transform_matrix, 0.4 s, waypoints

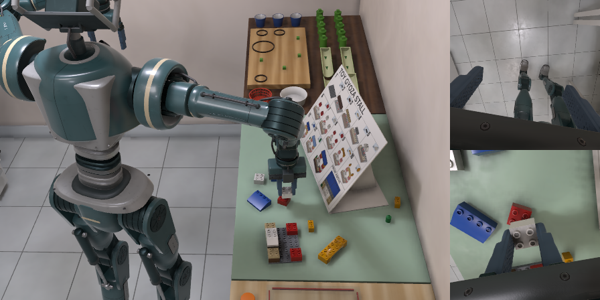R 220 -494 60, 0 -1 -100, 39 -92 1, 30. L 428 213 353, 0 0 -100, 0 -100 0, 110. Base. Camera -917 -827 1257, 69 32 -65, 38 -92 -6
right matrix: 0.920 0.392 -0.003 0.220 0.392 -0.920 -0.010 -0.494 -0.006 0.008 -1.000 0.060; gripper: 0.030
left matrix: 1.000 0.000 -0.001 0.428 0.000 -1.000 -0.002 0.213 -0.001 0.002 -1.000 0.353; gripper: 0.110
base: 0.000 0.000 0.000

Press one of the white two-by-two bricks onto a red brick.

right matrix: 0.912 0.410 -0.008 0.130 0.410 -0.912 -0.015 -0.534 -0.014 0.010 -1.000 0.062; gripper: 0.000
left matrix: 1.000 0.000 -0.001 0.429 0.000 -1.000 -0.001 0.213 -0.001 0.001 -1.000 0.353
